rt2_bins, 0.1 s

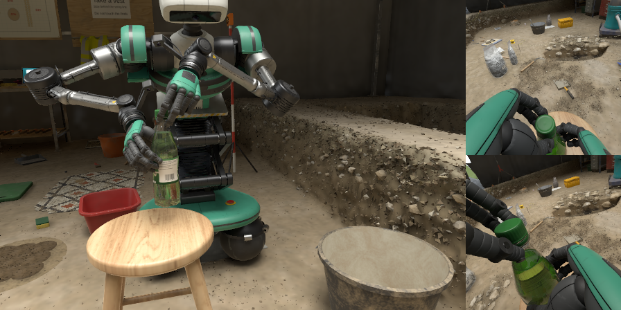R 598 -139 614, 40 67 -62, 86 -52 0, 53, tips 16 14 125, 21 82 125, 4 82 125, -12 77 121, -28 79 109. L 601 -133 709, 2 -49 -87, -100 -2 -1, 17, tips 13 -31 124, 23 -63 125, 2 -63 125, -10 -42 56, -22 -42 51. Camera 1375 -143 795, -95 22 -23, 23 97 -3

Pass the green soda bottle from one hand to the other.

0 128 128 127 128 128 128 155 127 125 129 128 130 129 128 129 128 128 128 128 128 128 128 128 128 128 128 128 128 248 128 128 128 128 128 128 128 128 128 128 128 128 128 128 128
